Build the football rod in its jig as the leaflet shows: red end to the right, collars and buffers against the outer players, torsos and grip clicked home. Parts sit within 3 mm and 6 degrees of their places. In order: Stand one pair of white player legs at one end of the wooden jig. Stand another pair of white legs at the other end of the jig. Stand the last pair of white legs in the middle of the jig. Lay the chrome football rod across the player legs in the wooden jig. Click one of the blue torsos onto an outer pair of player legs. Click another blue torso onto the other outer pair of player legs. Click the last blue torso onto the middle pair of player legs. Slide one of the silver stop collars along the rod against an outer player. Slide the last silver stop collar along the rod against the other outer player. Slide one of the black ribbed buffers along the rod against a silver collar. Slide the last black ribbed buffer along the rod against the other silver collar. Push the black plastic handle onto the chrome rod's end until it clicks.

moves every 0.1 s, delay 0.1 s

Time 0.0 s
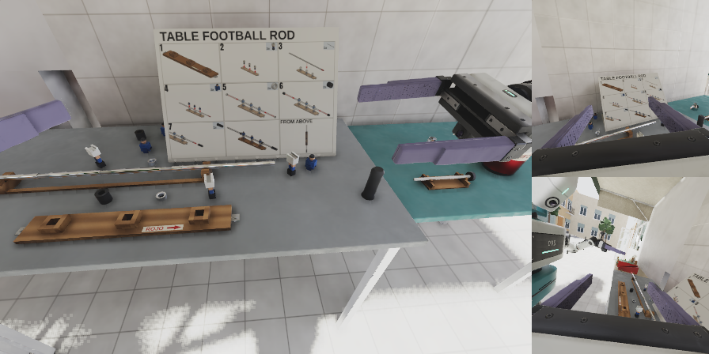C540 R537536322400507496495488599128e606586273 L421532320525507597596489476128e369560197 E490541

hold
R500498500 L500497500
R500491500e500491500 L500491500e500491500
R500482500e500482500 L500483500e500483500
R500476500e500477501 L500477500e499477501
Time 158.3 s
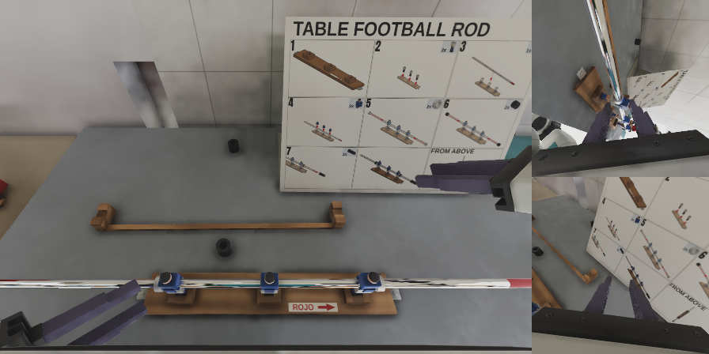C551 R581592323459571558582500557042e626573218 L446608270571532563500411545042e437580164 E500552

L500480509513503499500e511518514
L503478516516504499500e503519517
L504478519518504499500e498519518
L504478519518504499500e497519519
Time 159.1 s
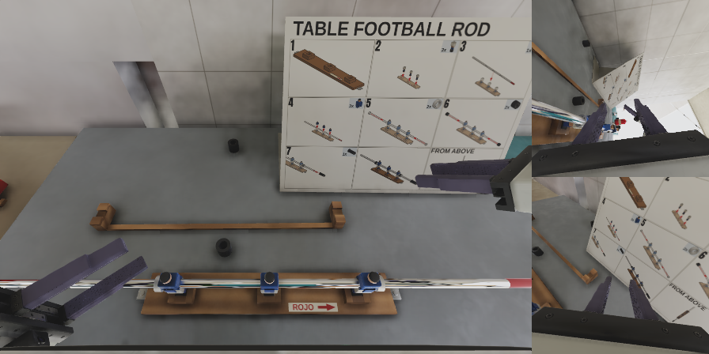C551 R581591323460571558582500557042e626573218 L448588284579498562500400496064e436596180 E500552

L504481521516503501500
L503484524514503504500
L501489528511503507500
L500494533508502511500
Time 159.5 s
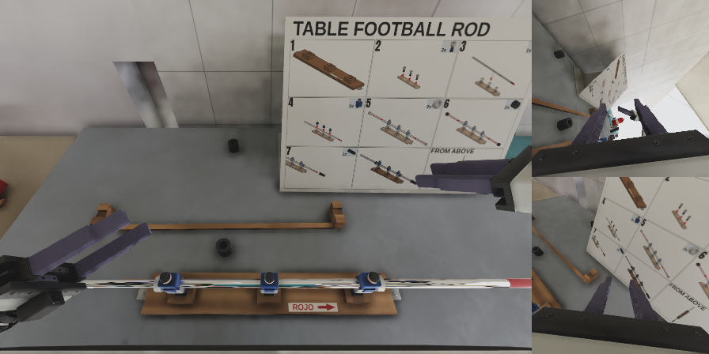C551 R581591323460571558582500557042e626573218 L449581295582489556505403474064e430603193 E500552

L499498537505502515500
L499501539503501517500
L498502540503501518500e469501542
L498502541503501518500e471498544
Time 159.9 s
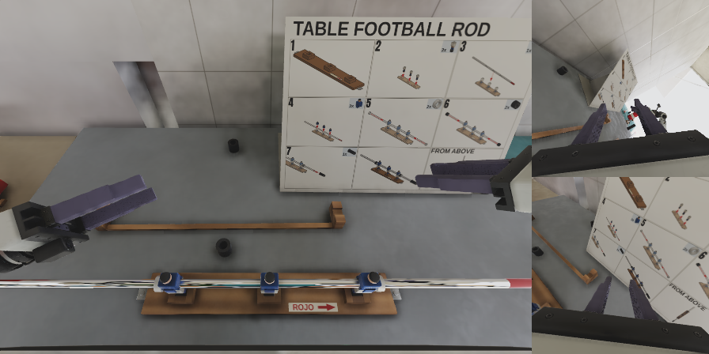C551 R581592323460571558582500557042e626573218 L449581312585506553527410467064e415605211 E500552

L497502541503501518500e471494544
L497503541503500518500
L497503541503500518500
L497502540503501518500
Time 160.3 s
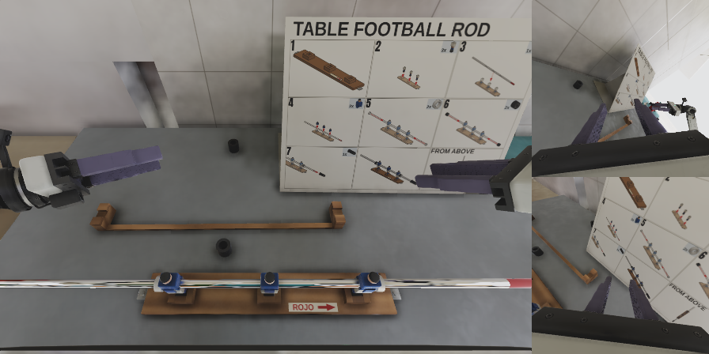C551 R581592323460571558582500557042e626573218 L448582330581527551550422462064e403601231 E500552

L496502541503501518500
L496502541503501518500e487481544
L496502541503500518500e492480543
L496502541503500518500e495478541
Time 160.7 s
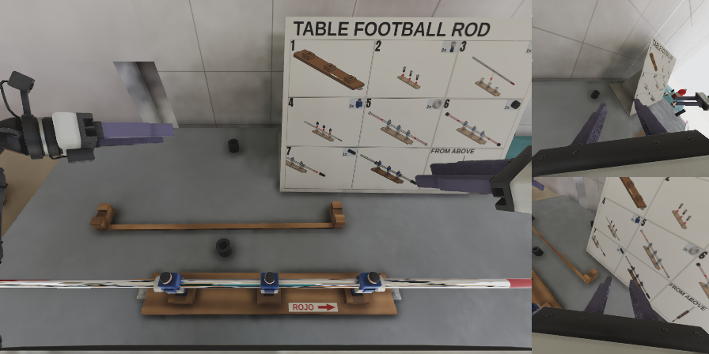C551 R581592323460571558582500557042e626573218 L446582349573546551568440457064e396592251 E500552

L495501541503501518500e498476540
L495501541503501518500e502476539
L495502541503501518500e506476537
L496501541504501518500e509476536
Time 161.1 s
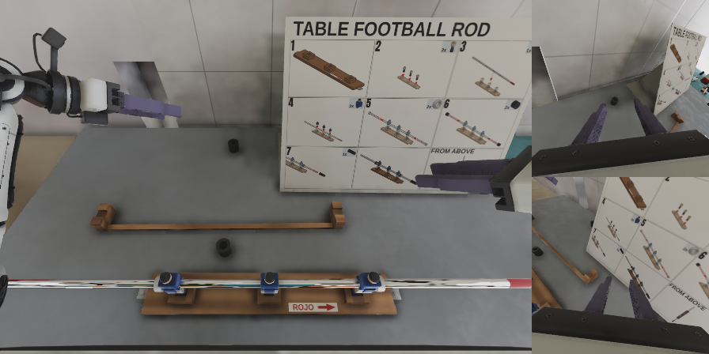C551 R581592323460571558582500557042e626573218 L444583367559562552580463453064e397581269 E500552

L496501541504501518500e512475534
L496502541503501518500e515475532
L500505536503502516500
L505512528504502513500
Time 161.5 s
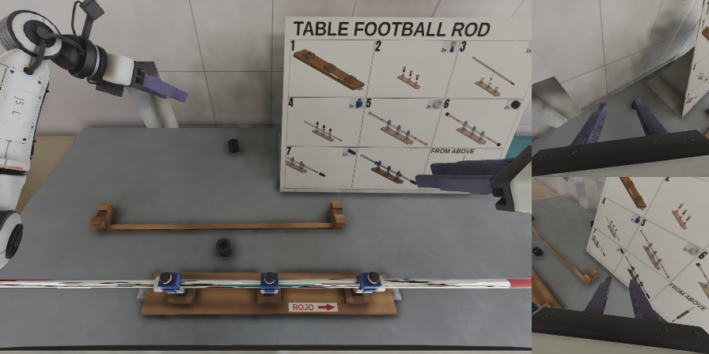C551 R581592323460571558582500557042e626573218 L442584384543573553585487449064e403570283 E500552

L512520518504503510500
L521530507503505506500
L526537498503507502500
L529542492503508500500
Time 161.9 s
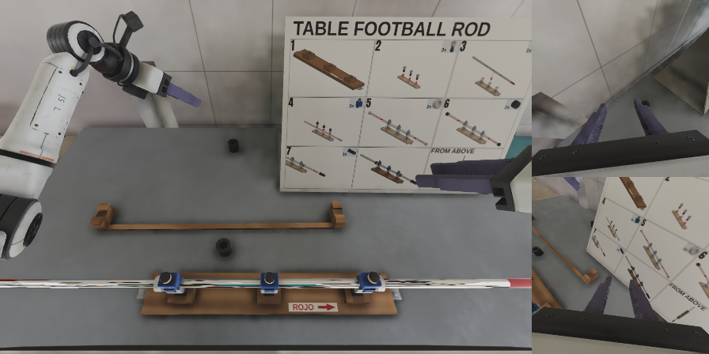C551 R581591323460571558582500557042e626573218 L450596389540574554582498442064e407573284 E500552

L531543490502507499500
L532543490502507499500e513523488
L529541490502507499500e513520489
L525536491502506499500e511516491
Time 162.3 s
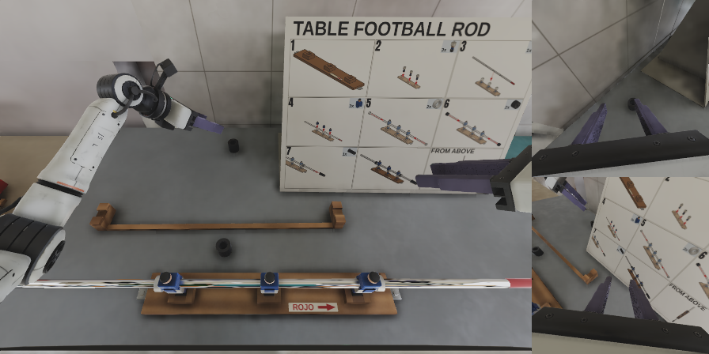C551 R581591323460571558582500557042e626573218 L463615384546572552575499434064e412582279 E500552

L519527493502505499500
L513518496501504499500
L507510498
L503504499
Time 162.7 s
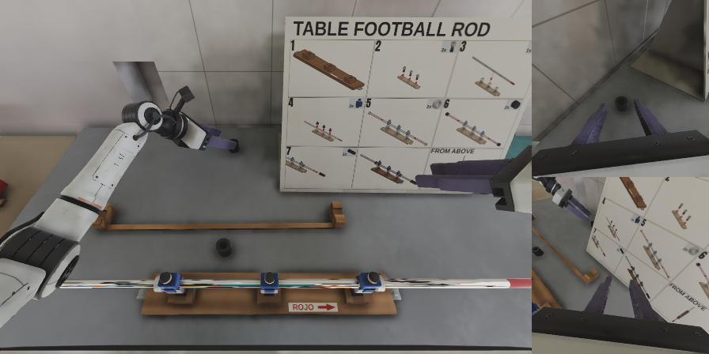C551 R581592323460571558582500557042e626573218 L470623382550571550571500429064e415586277 E500552

hold
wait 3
L502503502
L505507505
L507512508
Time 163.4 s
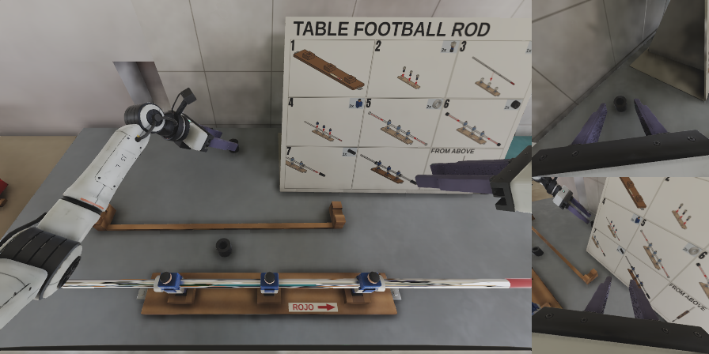C551 R581592323460571558582500557042e626573218 L470625383550571550571500429064e417586278 E500552

L508515509
L508515508
L507512507
L505509505
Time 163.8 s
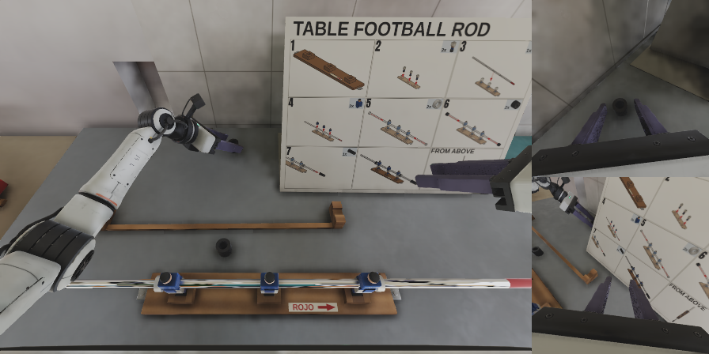C551 R581592323460571558582500557042e626573218 L474631386550571550571500429064e422585280 E500552

L502506502500500501500
L501503501
hold
hold
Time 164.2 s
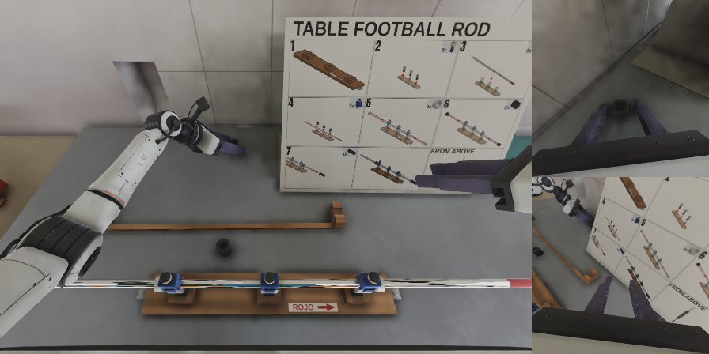C551 R581592323460571558582500557042e626573218 L475633388550571550571500429064e423584281 E500552

L500500500500500500460
L500500500500500500460
L500500500500500500460
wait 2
L500500500500500500460
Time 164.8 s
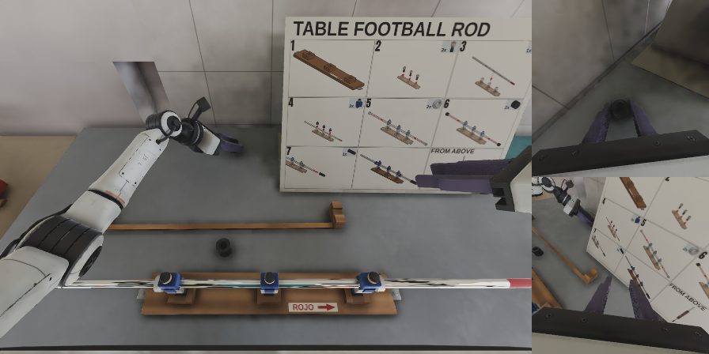C551 R581592323460571558582500557042e626573218 L475633388550571550571500429033e423584281 E500552

L500500500500500500490
L500500500500500500490
L500499500500500500490
L499496500
L498492499
L495486495499499498500
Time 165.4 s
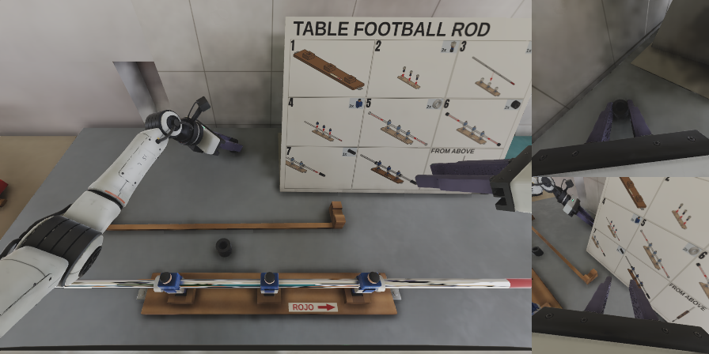C551 R581592323460571558582500557042e626573218 L475632387550571550571500429032e422584281 E500552

L490482489497497496500
L482479482495495494500
L476477475494494491500e476508480
L471477470492493489500e473509476
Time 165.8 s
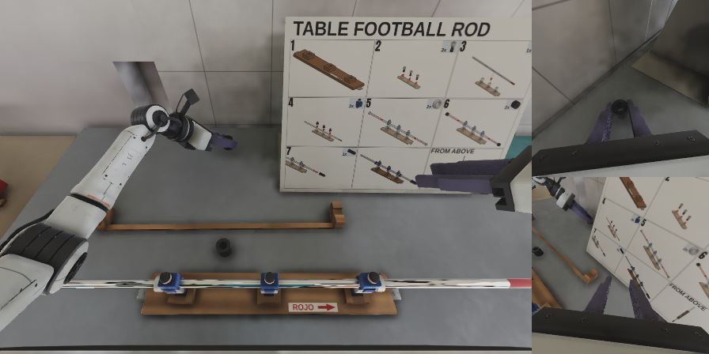C551 R581592323459571558582500558042e626573218 L469623381551570550575492434032e413587275 E500552

L468478467491492489500e471507474
L467479466491492488500
L467479466491492488500
L466479466491492488500
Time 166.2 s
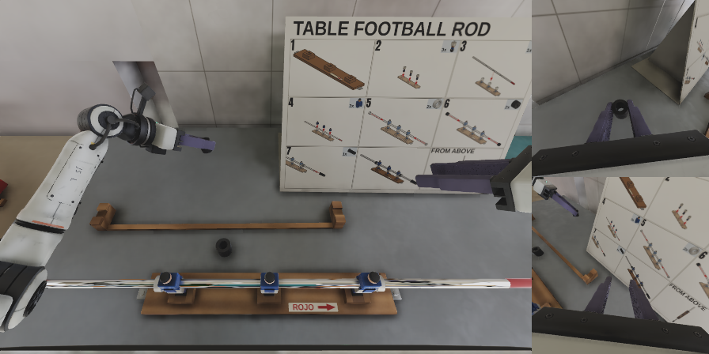C551 R581591323459571558582500558042e626573218 L455613367557567548579471446032e400589262 E500552

L466480466490492488500
L466484466490492488500
L465488466491491488500e482500466
L465491465491491487500
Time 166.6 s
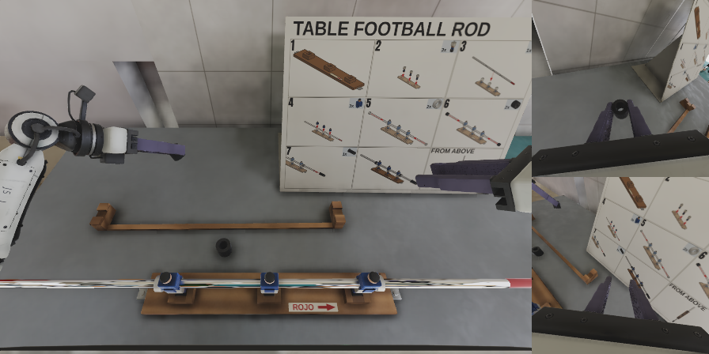C551 R581591323459571558582500558042e626573218 L440605352562563547578451462032e390589247 E500552

L465494465490491487500
L464495465490491487500
L464496465490491487500
L464496465490491487500e496499467
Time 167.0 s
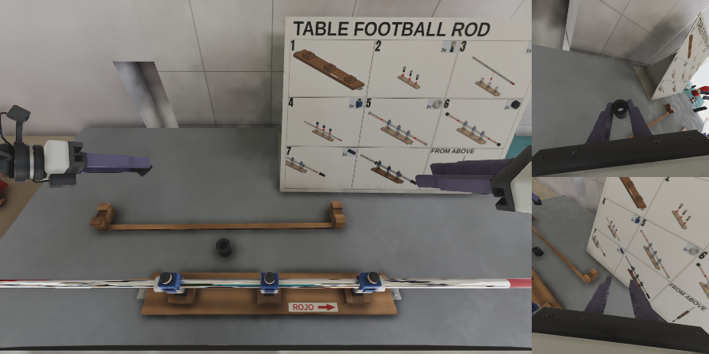C551 R581592323459571558582500558042e626573218 L424603336567557548571432482032e385588230 E500552

L463496465490491488500e499500470
L463496465490491488500
L464496465490491487500
L464499466490491487500
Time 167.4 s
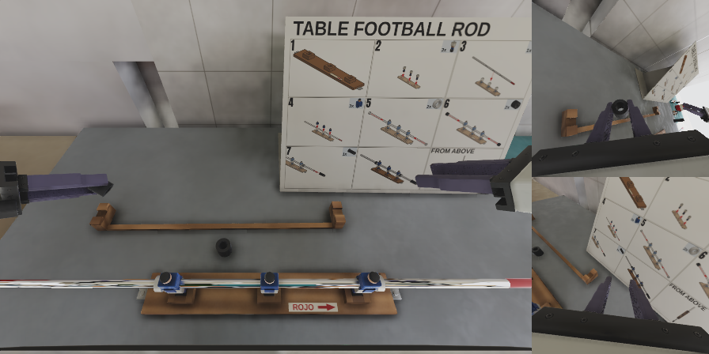C551 R581591323459571558582500558042e626573218 L408600320570551550558419502032e385587217 E500552

L463502466491491487500
L463506466491491487500
L463509465490491488500
L463513465490491488500
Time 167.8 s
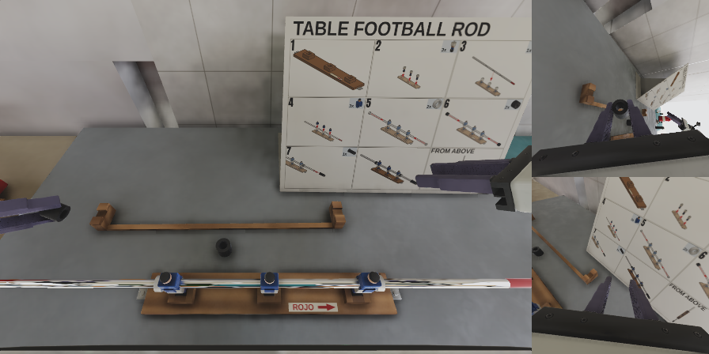C551 R581591323459571558582500558042e626573218 L392602305572545553540411521032e385586208 E500552

L463515466490490488500
L463516466490490487500
L464516466491491488500
L467515469492492489500e492486491
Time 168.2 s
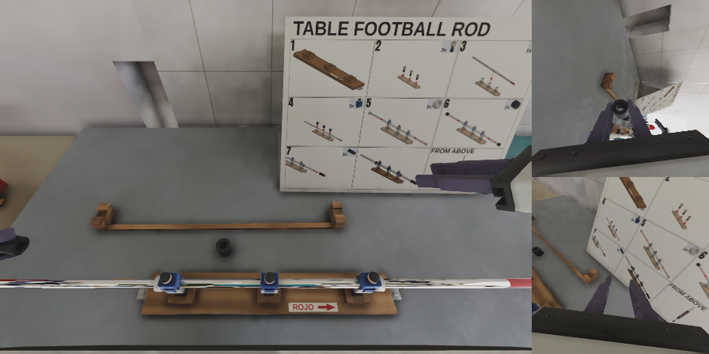C551 R581591323459571558582500558042e626573218 L376608290572539557518410539032e385583203 E500552

L473514473492492490500e491486493
L481513479494494493500e494489494
L489511486496496495500e495490495
L497507493e498494495
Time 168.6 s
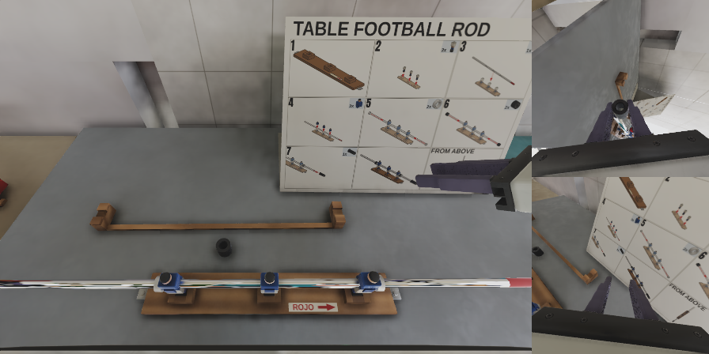C551 R581591323459571558582500557042e626573218 L366614279571535561502412548032e381577200 E500552

L501504498499499500500e501499496
hold
L501501499
hold
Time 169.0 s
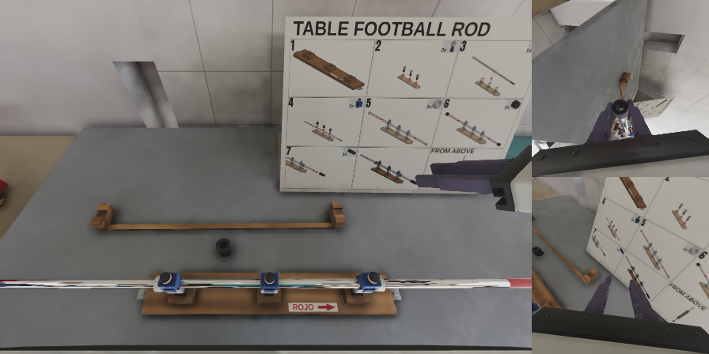C551 R581591323460571558582500557042e626573218 L366615278570536561501413550032e382577199 E500552

L500500500
hold
hold
L501500500500500499500
L502500501
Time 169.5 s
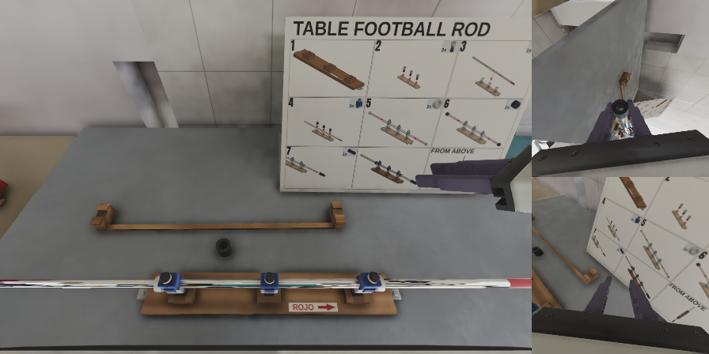C551 R581591323460571558582500557042e626573218 L366615278571535561500413550032e382577199 E500552

L503500501
L504500500
L505500499
L506500500
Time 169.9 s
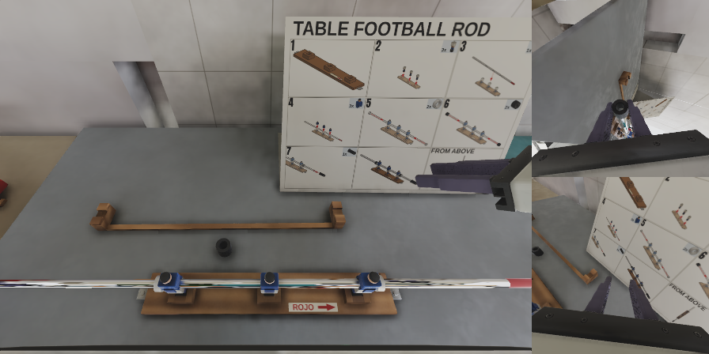C551 R581591323460571558582500557042e626573218 L368615278571535561500413550032e383578198 E500552

L506500500
L505500500
L505500500
L506500500
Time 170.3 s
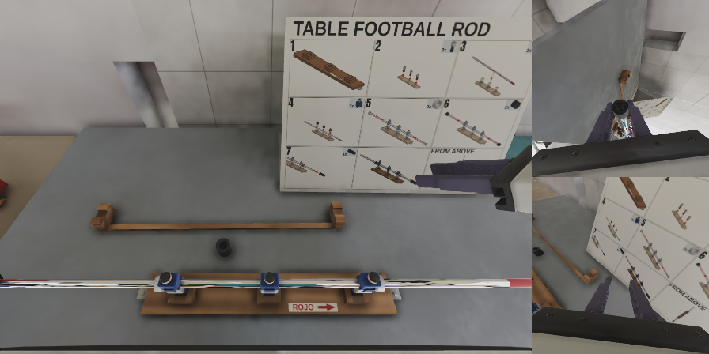C551 R581591323460571558582500557042e626573218 L370615278571535561500413550032e384579196 E500552

L505500500
L504500500
L503500500
hold
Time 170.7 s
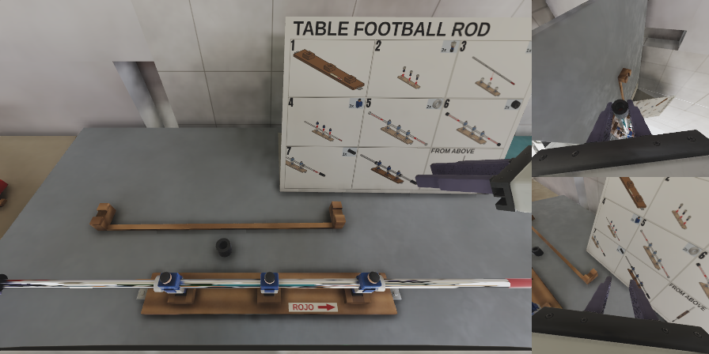C551 R581591323460571558582500557042e626573218 L372615278571535561500413550032e385579195 E500552

hold
L501500500
L507500500
L516500500
L528500499
